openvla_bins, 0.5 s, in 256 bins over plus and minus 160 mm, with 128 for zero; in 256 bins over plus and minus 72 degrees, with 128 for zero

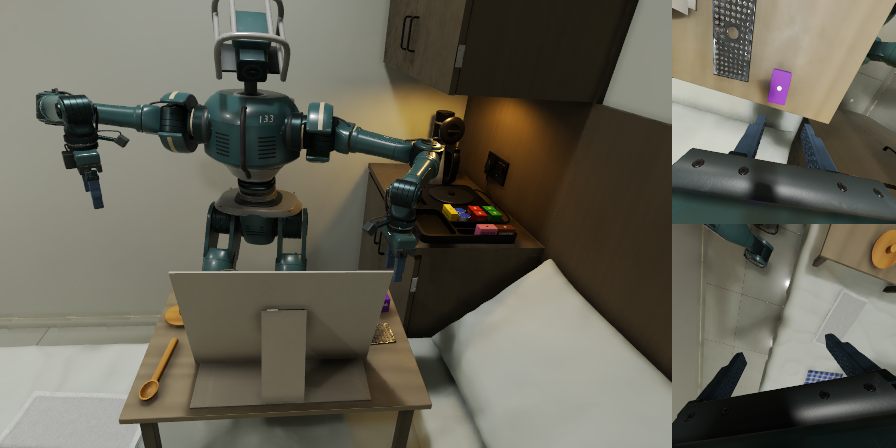R -601 -73 1023, -7 89 45, 59 40 -70, 110. L 144 115 1033, -6 88 47, -20 -47 86, 49. Base. Camera 1494, 7 -89 -45

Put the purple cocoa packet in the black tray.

128 128 128 128 128 128 255 106 148 122 128 128 128 114 128 128 128
